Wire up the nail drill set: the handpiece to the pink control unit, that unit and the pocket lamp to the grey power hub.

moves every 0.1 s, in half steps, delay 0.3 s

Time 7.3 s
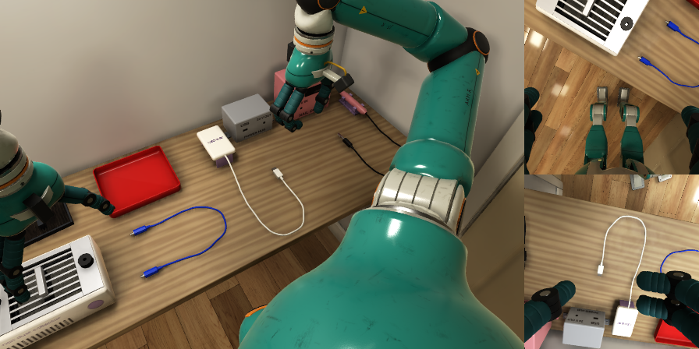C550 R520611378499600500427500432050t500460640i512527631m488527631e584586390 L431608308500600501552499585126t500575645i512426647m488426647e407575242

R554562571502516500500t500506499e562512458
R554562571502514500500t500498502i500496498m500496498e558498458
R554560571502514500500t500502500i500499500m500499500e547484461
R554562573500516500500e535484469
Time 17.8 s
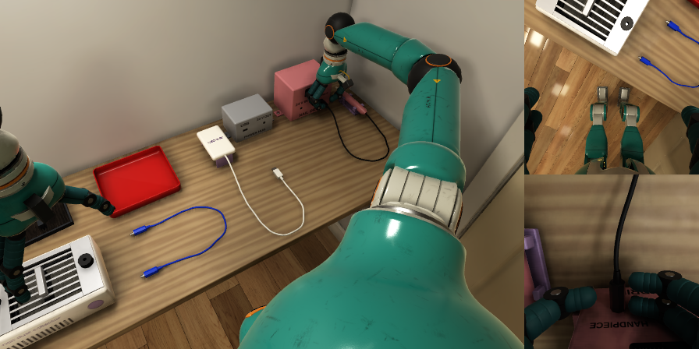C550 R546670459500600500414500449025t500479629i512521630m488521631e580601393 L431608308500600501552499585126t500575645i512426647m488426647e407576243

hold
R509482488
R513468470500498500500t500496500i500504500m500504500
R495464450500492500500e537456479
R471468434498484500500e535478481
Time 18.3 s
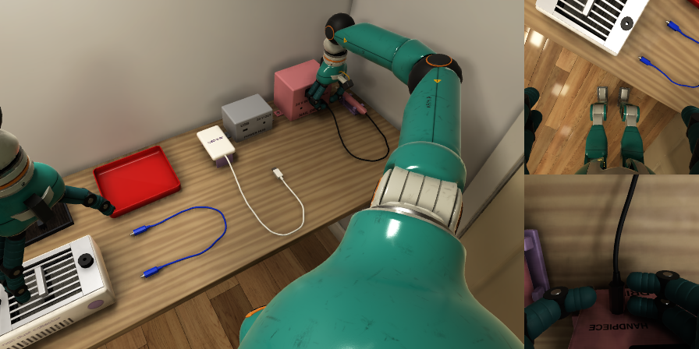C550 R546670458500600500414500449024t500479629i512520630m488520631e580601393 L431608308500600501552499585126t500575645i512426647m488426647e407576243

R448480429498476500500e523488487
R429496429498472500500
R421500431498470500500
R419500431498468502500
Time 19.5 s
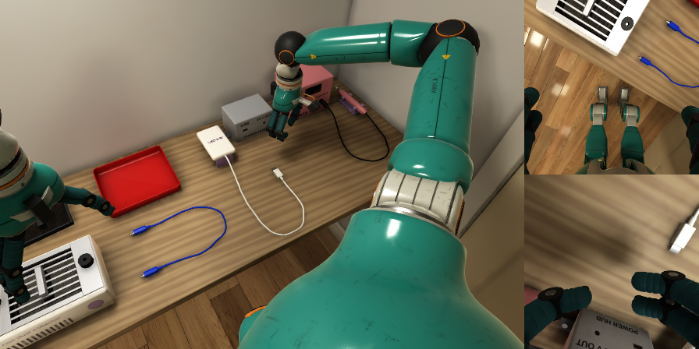C550 R513661421500600500448500415032t500475629i512524631m488524631e579585391 L431608308500600501552499585126t500575645i512426647m488426647e407575243

R418500433500468500500e433560518
R419502431500468500500e427552515
R419500431500468500500
R418500433500470502500
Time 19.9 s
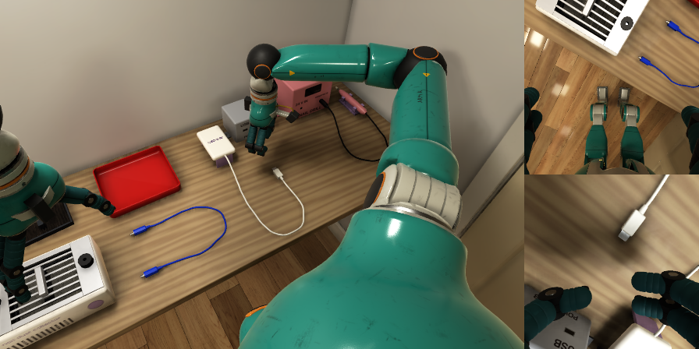C550 R497662408500600500467500406032t500475629i512524631m488524631e571600396 L431608308500600501552500585126t500575645i512426647m488426647e407575243

R418500433500470502500
R421502431498468500500
R419500431498468500500e406518492
R418500433500470500500e408504488
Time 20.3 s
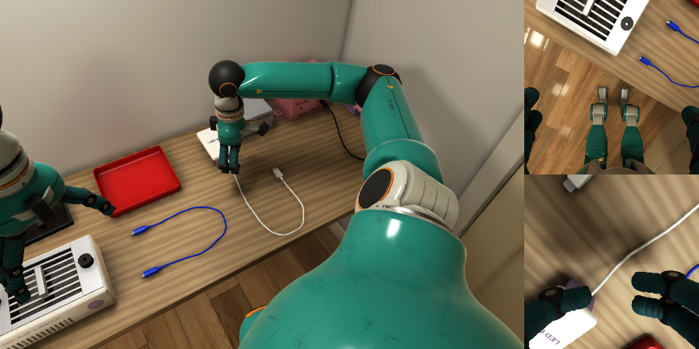C550 R480662394500600500490500401032t500475629i512524631m488524631e554611398 L431608308500600501552500585126t500575645i512426647m488426647e407575243

R418500433500470502500e408506482
R418502433500468502500e409504478
R420502433500468500500e408502472
R420498433500470502500e410502464
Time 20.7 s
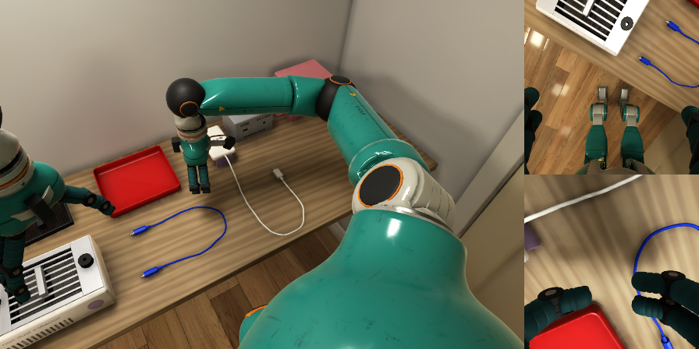C550 R462662379500600500513500401032t500475629i512524631m488524631e534616396 L431608308500600501552500585126t500575645i512426647m488426647e407575243

R424500436500472502500
R439500450500478502500
R457500464500482500500
R472500478500488500500
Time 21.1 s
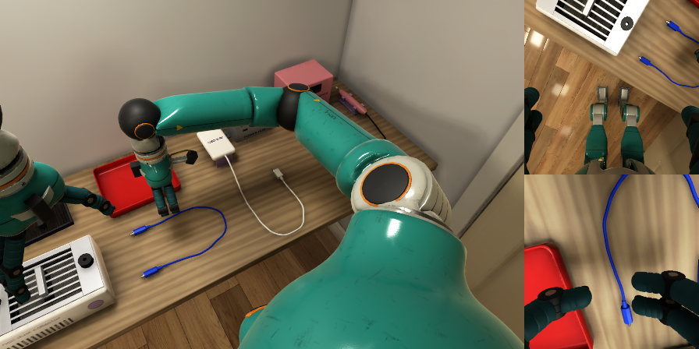C550 R444662364500600500536500407032t500475629i512524631m488524631e514617390 L431608308500600501552500585126t500575645i512426647m488426647e407575243

R483500486500494502500
R491500494
hold
R500500500500500500500
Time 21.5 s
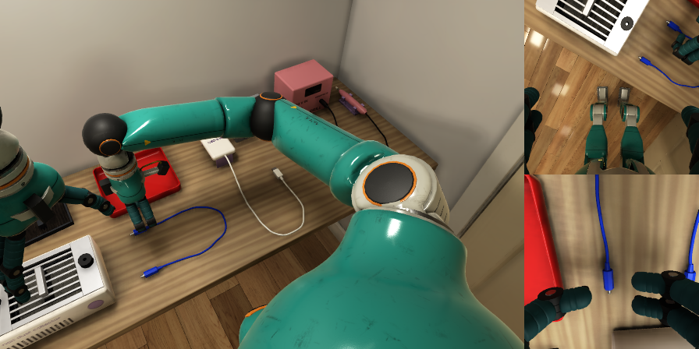C550 R434662356501600500549499413032t500475629i512524631m488524631e502617384 L431608308500600501552500585126t500575645i512426647m488426647e407575243

hold
R500502500
R498520502
R497542503
R495556503
R495560505500498500500
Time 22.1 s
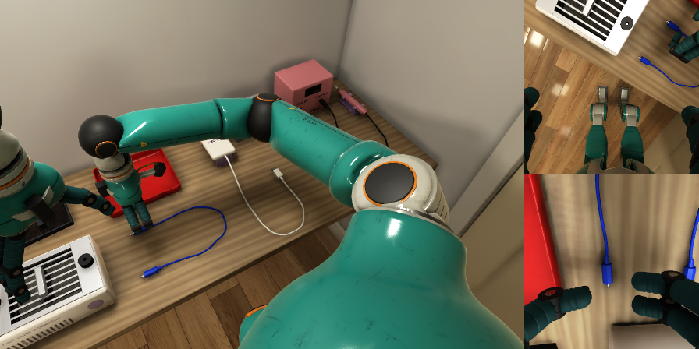C550 R433662355500600500550500413032t500475629i512524631m488524631e501617383 L431608308500600501552499585126t500575645i512426647m488426647e407575243

R497552503
R500540502
R500528500
R500518500
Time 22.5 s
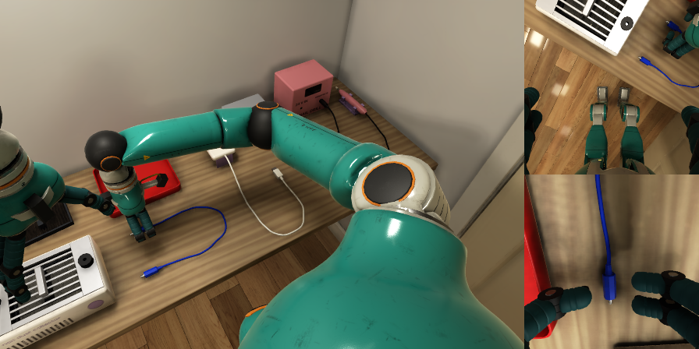C550 R432673356500600500550499414032t500475629i512524631m488524631e502621382 L431608308500600501552499585126t500575645i512426647m488426647e407575243

R500510500
hold
hold
R500504500t500503500i500497500m500497500
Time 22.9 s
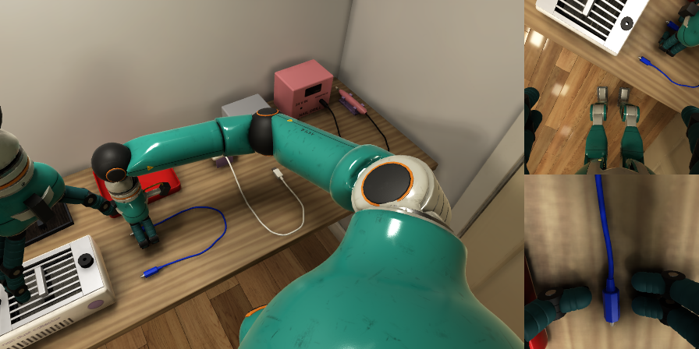C550 R432679356500600500551500414032t500475629i512524630m488524631e502624381 L431608308500600501552499585126t500575645i512426647m488426647e407575243

R500502500t500506498i500497499m500496499
Rt500513495i500492497m500491497
Rt500517492i500488495m500487495
Rt500515492i500487494m500488494
Rt500511496i500490496m500490496
